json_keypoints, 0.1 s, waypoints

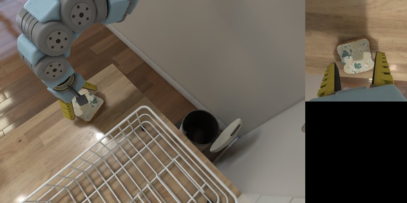R 322 -391 942, -1 0 -100, 18 -98 -1, 92. Base. Camera 677 -435 1467, -29 33 -90, 78 62 -3
{"arm": {"points": [322.9, -391.7, 1062.1, 312.4, -336.0, 942.4, 332.0, -446.2, 941.8]}, "base": [0.0, 0.0, 0.000]}

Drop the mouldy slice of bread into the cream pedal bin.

{"arm": {"points": [320.3, -392.1, 1040.1, 310.2, -337.0, 920.2, 329.8, -447.1, 920.1]}, "base": [0.7, -0.1, 0.000]}
